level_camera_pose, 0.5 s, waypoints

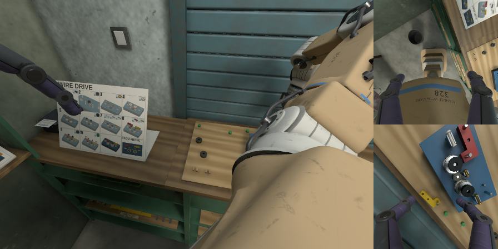R 412 432 519, -1 100 0, -76 -1 -65, 85, tips 0 -51 146, 0 51 147. L -189 106 102, 0 100 0, 58 0 81, 126, tips 0 75 146, 0 -74 147. Base. Head -54 40. Camera 543, 0 65 76, 100 0 0
R603608380499600500424499435085t500500500i500500500 L453526275500600500558500581126t500500500i500500500 B500500500 E500500

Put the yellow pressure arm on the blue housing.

R601617391500600500400500504085 L453526276500600500558500581126
